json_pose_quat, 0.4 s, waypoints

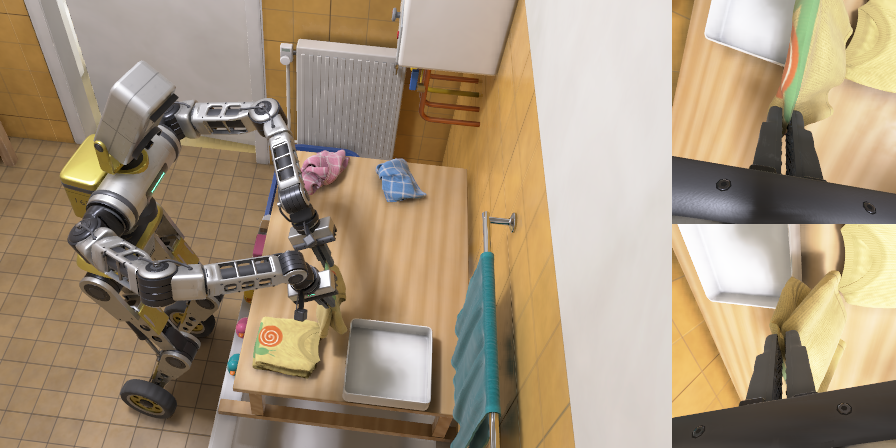R 628 -152 1052, 36 25 -90, -86 -28 -42, 6. L 590 -35 1052, 47 -14 -87, -86 -27 -43, 6. Base. Camera 847 -1020 2484, -15 61 -78, 96 29 4
{"right": {"position": [0.628, -0.152, 1.052], "rotation": [0.209, -0.797, 0.562, -0.078], "gripper": 0.006}, "left": {"position": [0.590, -0.035, 1.052], "rotation": [0.094, -0.762, 0.595, -0.237], "gripper": 0.006}, "base": [0.000, 0.000, 0.000]}

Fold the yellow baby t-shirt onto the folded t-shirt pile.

{"right": {"position": [0.628, -0.151, 1.052], "rotation": [0.209, -0.796, 0.563, -0.078], "gripper": 0.004}, "left": {"position": [0.590, -0.034, 1.053], "rotation": [0.094, -0.762, 0.595, -0.238], "gripper": 0.004}, "base": [0.000, 0.000, -0.132]}
